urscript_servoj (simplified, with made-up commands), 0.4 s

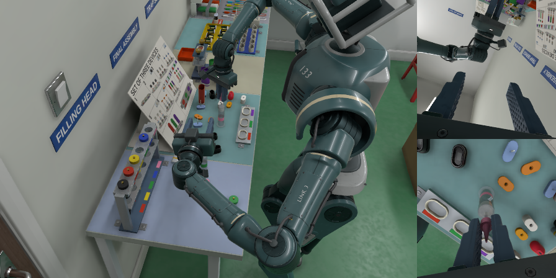R joints 107 54 -126 121 -92 67 9, 376 -233 144, -1 0 -100, 82 -58 0, 14. L joints 40 62 -53 110 158 -50 97, 397 103 295, -2 -100 0, 99 -2 -16, 54. Torso joints 451. Base. Camera 244 899 991, 12 -72 -69, -99 -16 0
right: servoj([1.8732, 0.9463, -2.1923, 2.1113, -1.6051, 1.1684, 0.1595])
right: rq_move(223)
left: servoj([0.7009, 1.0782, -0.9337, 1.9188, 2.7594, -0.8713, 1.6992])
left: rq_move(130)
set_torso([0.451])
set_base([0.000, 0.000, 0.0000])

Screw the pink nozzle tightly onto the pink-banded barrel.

right: servoj([1.7731, 0.9441, -2.1582, 2.0864, -1.6742, 1.1524, 0.1719])
right: rq_move(234)
left: servoj([0.7033, 1.0783, -0.9342, 1.9186, 2.7592, -0.8719, 1.6996])
set_base([0.000, 0.000, -0.0001])
